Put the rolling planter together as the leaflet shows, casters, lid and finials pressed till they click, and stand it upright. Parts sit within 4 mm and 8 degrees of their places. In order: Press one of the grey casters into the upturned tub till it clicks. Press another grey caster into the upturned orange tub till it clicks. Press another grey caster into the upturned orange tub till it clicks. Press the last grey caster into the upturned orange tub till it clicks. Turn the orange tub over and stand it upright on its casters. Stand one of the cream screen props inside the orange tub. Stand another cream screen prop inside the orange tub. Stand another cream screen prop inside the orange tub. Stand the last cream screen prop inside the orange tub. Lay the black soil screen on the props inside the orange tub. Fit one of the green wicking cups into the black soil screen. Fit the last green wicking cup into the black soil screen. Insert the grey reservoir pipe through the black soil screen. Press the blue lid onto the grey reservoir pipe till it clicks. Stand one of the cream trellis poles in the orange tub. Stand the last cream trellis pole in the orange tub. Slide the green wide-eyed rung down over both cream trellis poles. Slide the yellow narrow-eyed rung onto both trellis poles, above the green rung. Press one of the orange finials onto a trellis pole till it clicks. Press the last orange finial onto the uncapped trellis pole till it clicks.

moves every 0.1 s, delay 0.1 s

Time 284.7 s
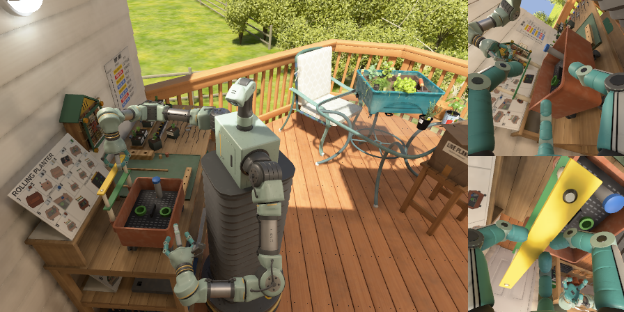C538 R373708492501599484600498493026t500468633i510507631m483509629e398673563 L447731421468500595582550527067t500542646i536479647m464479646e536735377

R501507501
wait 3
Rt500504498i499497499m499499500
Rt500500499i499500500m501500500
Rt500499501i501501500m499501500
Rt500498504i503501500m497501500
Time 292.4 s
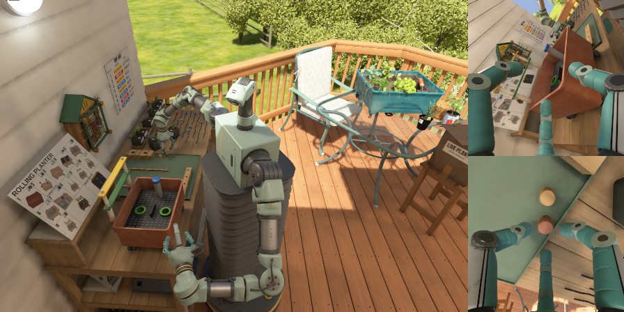C538 R388782632500600500505500600042t500470647i525515647m475514647e441678621 L447731421468500595582550527067t500542646i536479647m464479646e536735377

R501497497
hold
hold
hold
R501507501
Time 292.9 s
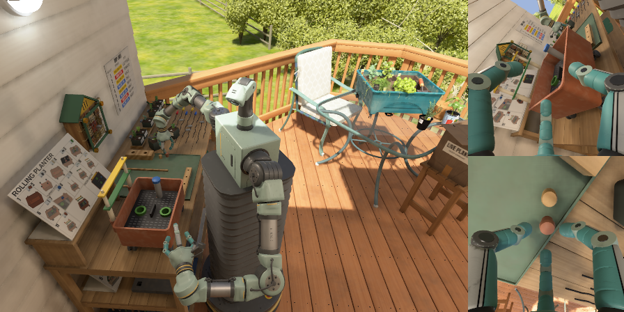C538 R387782631500600500505500600042t500470647i525515647m475514647e442678621 L447731421468500595582550527067t500542646i536479647m464479646e536735377

R502515502
R502521502
R502520501t500506500i496498500m504498500
R502516500i496497500m505497500
R502511500t500507500i496497500m505497500
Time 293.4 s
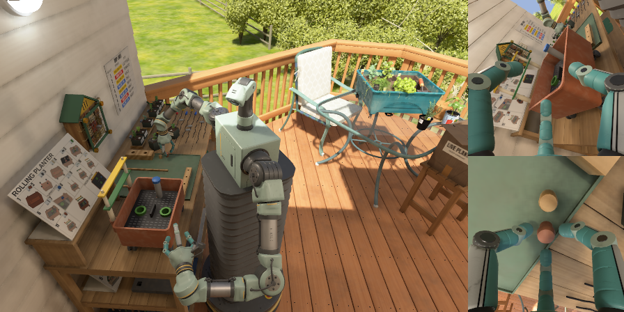C538 R388790631500600500505500600035t500475647i522513647m478513647e436681618 L447731421468500595582550527067t500542646i536479647m464479646e536735377

Rt500506500i495497500m505497500
R501501500t500506500i495497500m505497500
Rt500507500i495497500m505497500
Rt500501499i500500499m503499499
Rt500505497i495497497m505497497
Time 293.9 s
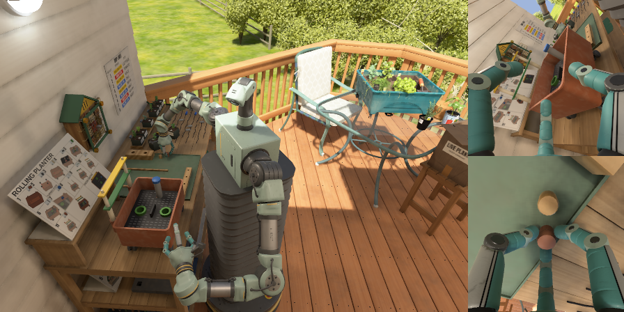C538 R388792632500600500505500600025t500481648i518511647m482510648e436682617 L447731421468500595582550527067t500542646i536479647m464479646e536735377

Rt500508496i490494495m509495495
Ri491494496m508495496
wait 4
R502498500
hold
hold
R501493499
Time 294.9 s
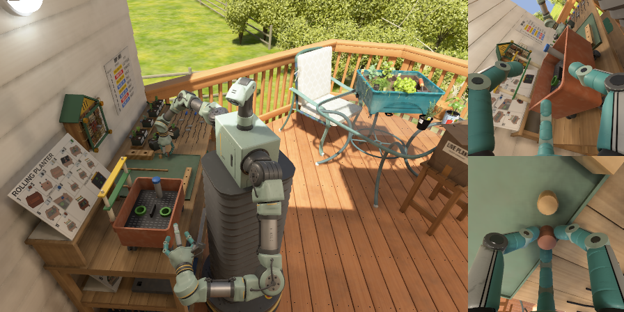C538 R388792632500600500505500600023t500482647i518510646m483510646e436682617 L447731421468500595582550527067t500542646i536479647m464479646e536735377

R501488499
R501478499
R502468499500501500500
R503458498
R503450496
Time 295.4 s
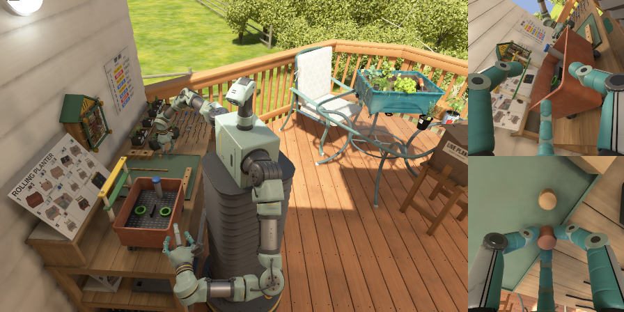C538 R388784632500600500506500600023t500482647i518510646m483510646e442678621 L447731421468500595582550527067t500542646i536479647m464479646e536735377

R504443492500501500500
R505439487500502500500t500508497i489494496m509494496
R507437480t500509496i488494495m511494495
R508438474
R508442466500501500500i488493494
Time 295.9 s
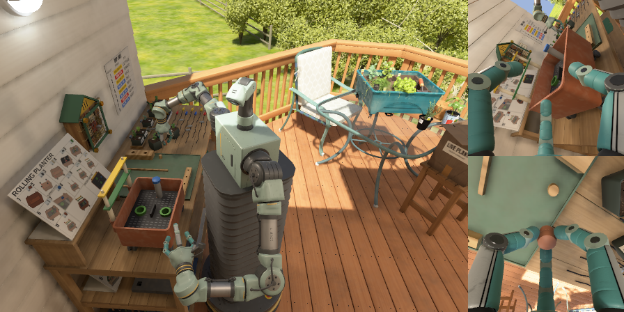C538 R389762628500600500507500600023t500482647i517511647m483510646e454674628 L447731421468500595582550527067t500542646i536479647m464479646e536735377

R508446460500502499500
R508452454
R508456450500502499500
R507460446
R505463443
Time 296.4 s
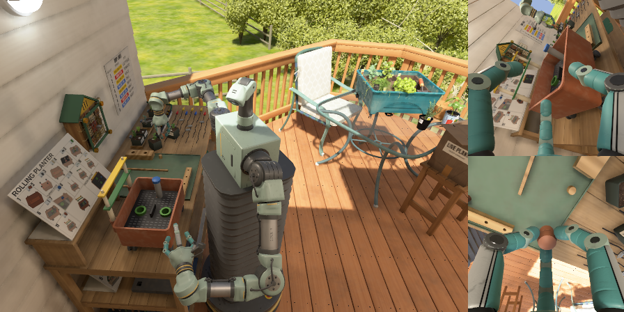C538 R392738608500600500510500599022t500482647i517511647m483510646e459671629 L447731421468500595582550527067t500542646i536479647m464479646e535735377

R504467441500501500500
R503470440500502500500
R502472439
R501473438
R500475437499501499500
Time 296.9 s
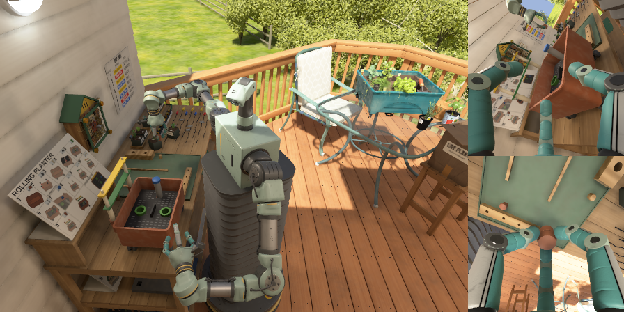C538 R393725582500600500512500599022t500482647i517511647m483510646e447671625 L447731421468500595582550527067t500542646i536479647m464479646e535735377

R500476437
R499477437500502500500
R498478437500502500500
R497479436e451493460 Le499500500
R496480436500501500500e453490457
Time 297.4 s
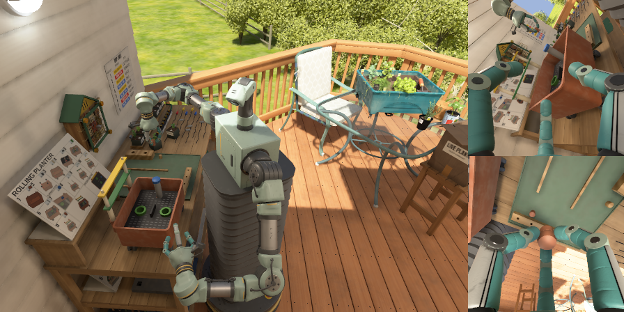C538 R392716558500600500514500599022t500482647i517511647m483510646e432671615 L447731421468500595582550527067t500542646i536479647m464479646e536735377

R495480436500501500500
R494481436500502500500
R494482436
R493482436499502500500
R492482437
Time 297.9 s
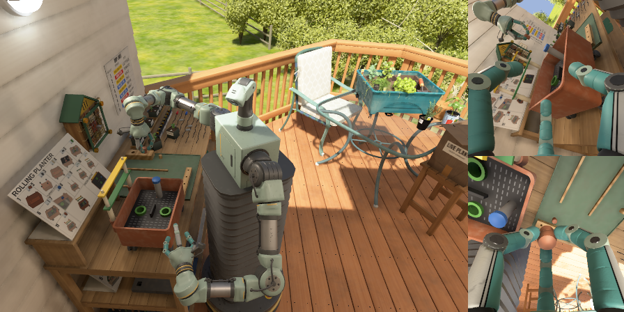C538 R389708527500600501517499599022t500482647i517511647m483510646e409666589 L447731421468500595582550527067t500542646i536479647m464479646e536735377

R491482437
R491483437500501500500
R490483437500502501500
R488484437
R487484437
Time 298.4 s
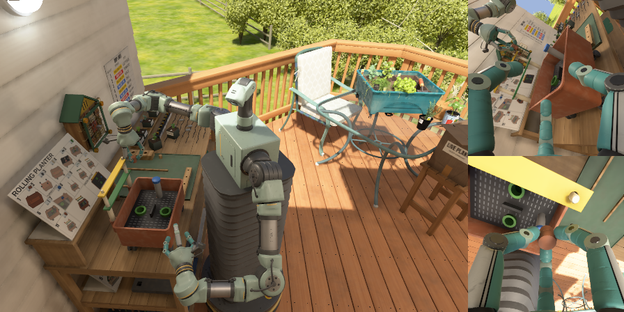C538 R385701502501600500519500598022t500482647i517511647m483510646e400661568 L447731421468500595582550527067t500542646i536479647m464479646e536734377

R486484438499501500500
R485484438499502500500
R483484440
R482485442
R482487448500501501500
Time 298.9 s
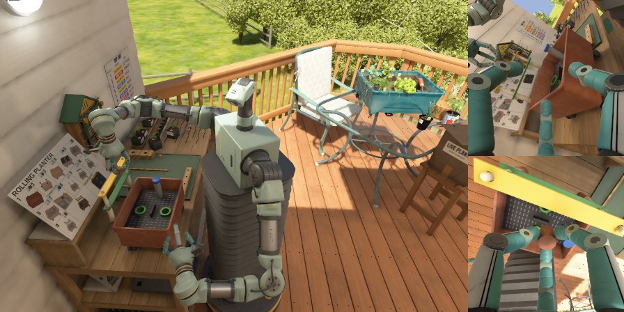C538 R378695474501600500521500598022t500482647i517511647m483510646e398654540 L447731421468500595582550527067t500542646i536479647m464479646e536734377

R483488455
R485491466499501501500
R487492476499501501500
R492495487
R496497494
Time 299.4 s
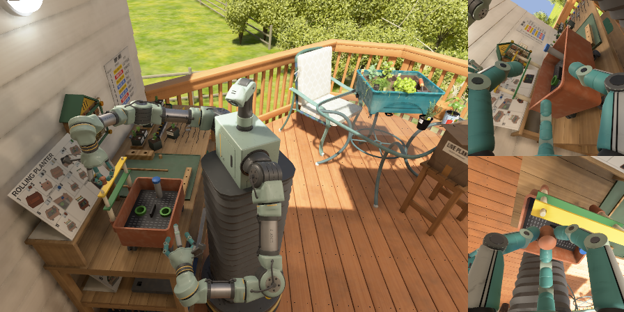C538 R371690455501600500522500597022t500482647i517511647m483510646e403648516 L448731421468500595582550527067t500542646i536479647m464479646e536734377

hold
hold
Ri488492494m512494494
hold
R501499502
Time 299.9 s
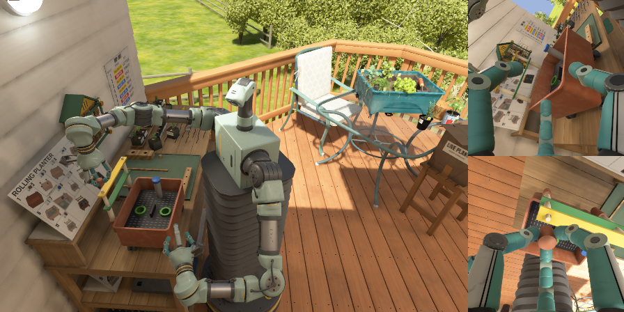C538 R370690453500600500523500597022t500482647i517510647m483510646e404648513 L448731421468500595582550527067t500542646i536479647m464479646e536735377

hold
R500503503500500501500
R497510503501500502500
R496515502501500502500e498515495
R497516502
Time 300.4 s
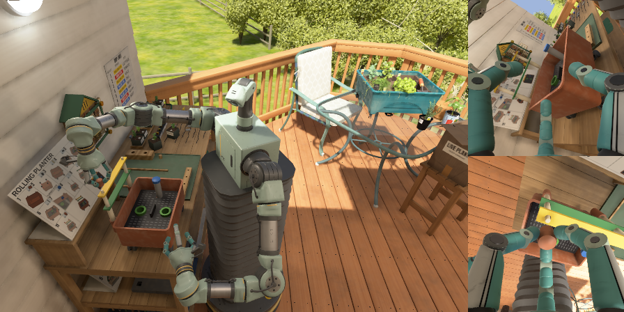C538 R369692453499600501523500597022t500482647i518510647m483510646e404650513 L448731421468500595582550527067t500542646i536479647m464479646e536734377

R500515502501500501500
R500513502
R501512502
R502511502
R502508502
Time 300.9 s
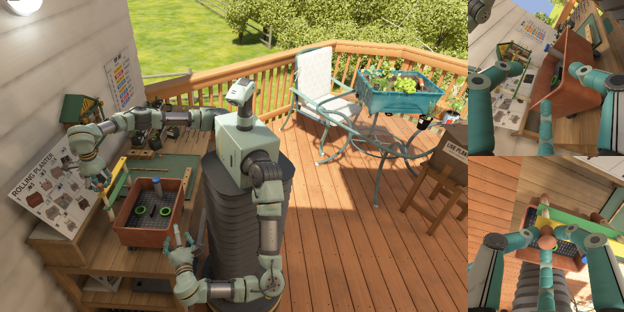C538 R368698453498600502523499597022t500482647i518510647m483510646e402654514 L448731421468500595582550527067t500542646i536479647m464479646e536734377

R501505502
hold
hold
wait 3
R501499504
hold
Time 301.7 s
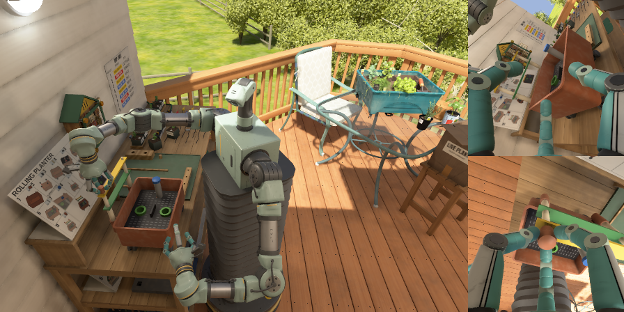C538 R368700453498600502523499597022t500482647i518510647m483510646e402655514 L448731421468500595582550527067t500542646i536479647m464479646e536734377

R501499504
hold
hold
R501500503
R501501504500500501500t500516493i478488487m520489489
R501503504500500502500t500525485i467481475m531482477
